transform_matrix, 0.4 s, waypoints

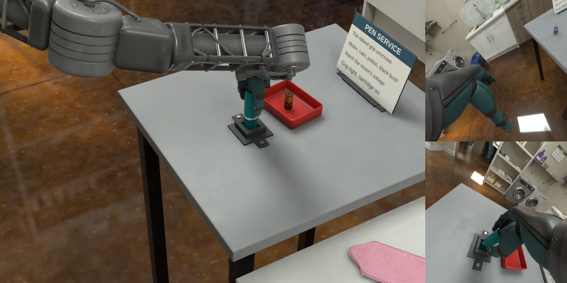R 440 -592 80, 2 4 -100, 45 89 5, 38, tips 15 20 125, 24 73 126, 6 73 126, -10 40 66. L 381 -78 137, 0 0 -100, -100 0 0, 96, tips 15 12 123, 21 -106 124, 4 -106 125, -13 -107 122. Camera -370 -1308 916, 53 54 -66, 71 -70 -1
right matrix: -0.890 0.455 0.024 0.440 0.455 0.890 0.038 -0.592 -0.004 0.045 -0.999 0.080; gripper: 0.038; thumb: 0.015 0.020 0.125; index: 0.024 0.073 0.126; middle: 0.006 0.073 0.126; ring: -0.010 0.040 0.066
left matrix: 0.000 -1.000 0.000 0.381 -1.000 0.000 0.000 -0.078 0.000 0.000 -1.000 0.137; gripper: 0.096; thumb: 0.015 0.012 0.123; index: 0.021 -0.106 0.124; middle: 0.004 -0.106 0.125; ring: -0.013 -0.107 0.122

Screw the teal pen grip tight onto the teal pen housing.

right matrix: -0.910 -0.414 -0.011 0.442 -0.414 0.909 0.041 -0.591 -0.007 0.042 -0.999 0.080; ring: -0.010 0.040 0.065
left matrix: 0.000 -1.000 0.000 0.381 -1.000 0.000 0.000 -0.077 0.000 0.000 -1.000 0.137
